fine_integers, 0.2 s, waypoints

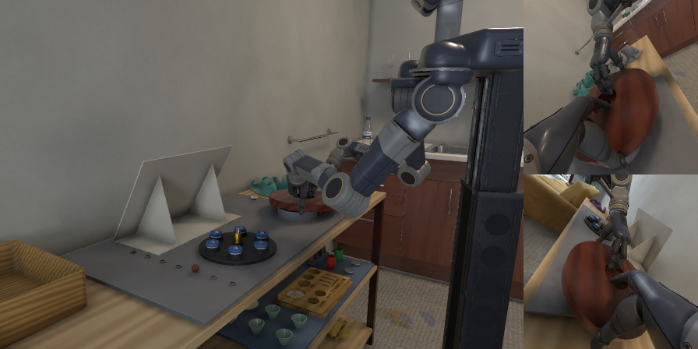R 368 -372 66, 13 15 -98, 65 74 20, 96, tips 15 -13 122, 24 106 124, 6 106 125, -10 40 66, -22 39 59. L 421 -216 66, 1 -19 -98, -6 98 -19, 96, tips 15 13 123, 24 -105 124, 6 -106 125, -9 -41 66, -22 -39 59. Base. Camera 269 1132 455, 22 -96 -20, -97 -22 1
36815,-37156,6621,10762,28653,2843,9600,1522,-1341,12233,2355,10558,12432,628,10607,12542,-965,3990,6579,-2153,3881,5936,42080,-21618,6648,-955,31255,-2973,9600,1501,1283,12274,2367,-10539,12443,628,-10614,12504,-947,-4053,6638,-2159,-3885,5941,0,0,0

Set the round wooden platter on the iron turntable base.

36888,-37031,6396,10752,28665,2838,9600,1533,-1249,12350,2347,10565,12467,626,10627,12539,-964,3995,6573,-2136,3866,5928,42098,-21607,6430,-938,31186,-2960,9600,1497,1199,12248,2363,-10554,12439,625,-10635,12501,-948,-4057,6651,-2144,-3879,5936,3,-2,3
